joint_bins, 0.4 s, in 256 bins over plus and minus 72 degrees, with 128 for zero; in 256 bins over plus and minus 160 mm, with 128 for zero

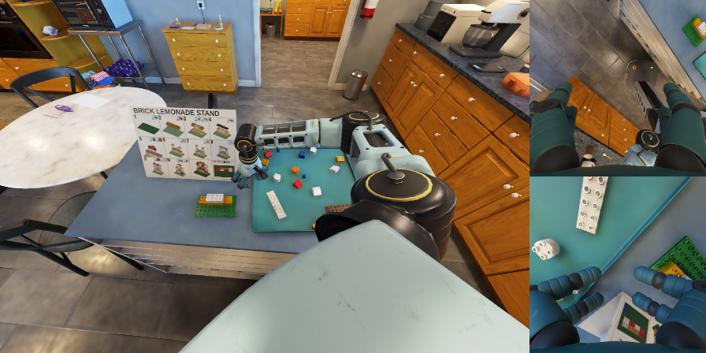R joints 60 60 -78 102 -108 78 131, 452 -281 76, 0 0 -100, -1 100 0, 34, tips 19 -25 109, 19 25 109, -19 25 110, -19 -25 110. L joints 2 135 27 86 139 -113 108, 354 353 565, 0 0 -100, 0 -100 0, 112, tips 19 66 131, 19 -66 131, -19 -66 131, -19 66 131. Torso joints 804. Base. Head -41 52. Camera 108 -50 646, 46 -40 -79, -66 -75 0

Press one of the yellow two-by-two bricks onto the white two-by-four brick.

126 126 134 95 135 124 147 77 128 128 128 128 128 128 128 128 128 128 128 128 128 128 128 128 128 128 128 255 128 128 128 128 128 128 128 128 128 128 128 128 128 128 128 128 128 128
